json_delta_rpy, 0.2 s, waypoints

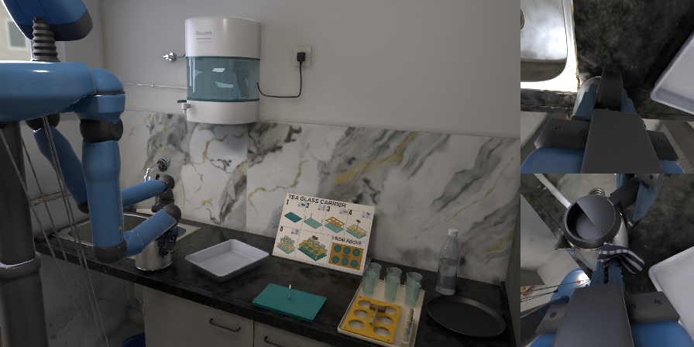R 425 32 136, 21 63 -75, 95 -31 0, 10. L 527 129 127, 1 0 -100, 17 -99 1, 39. Base. Camera -464 -1306 810, 72 65 -23, 67 -74 2

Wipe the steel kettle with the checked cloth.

{"right": {"position": {"x": -4.6, "y": -5.5, "z": -47.7}, "rotation": {"roll": -4.1, "pitch": 1.4, "yaw": -1.0}, "grip": 0.06}, "left": {"position": {"x": -1.0, "y": 5.9, "z": -0.3}, "rotation": {"roll": 0.0, "pitch": 0.0, "yaw": 5.5}, "grip": 0.31}, "base": {"forward": 0.1, "left": 0.1, "turn_left": 0.0}}
